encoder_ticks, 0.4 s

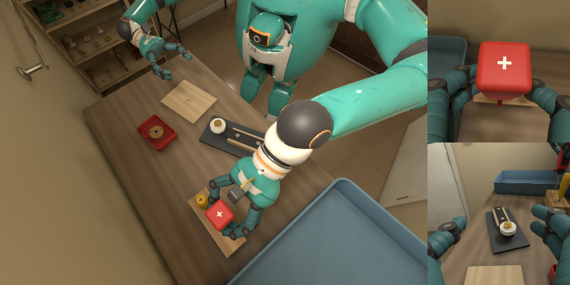R joints 32 70 -14 107 144 -59 20, 429 -177 234, 8 98 -18, 100 -9 0, 79, tips 0 -49 145, 12 47 147, -12 48 147. L joints 99 53 -70 65 -100 56 -70, 744 197 261, 66 -19 -72, -29 -96 -2, 36, tips 0 30 145, 12 -23 146, -12 -22 147. Torso joints 471. Base. Camera 772 230 675, -34 -30 -89, -55 83 -7
2408,2840,1892,3260,3690,1379,2272,79,0,-49,145,12,47,147,-12,48,147,3175,2653,1248,2786,913,2685,1256,36,0,30,145,12,-23,146,-12,-22,147,471,0,0,2048

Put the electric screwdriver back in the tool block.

2408,2839,1890,3259,3689,1379,2272,79,0,-48,146,12,47,146,-12,48,147,3185,2552,1266,2600,951,2672,1124,21,0,4,136,12,-3,139,-12,-1,139,472,0,0,2048
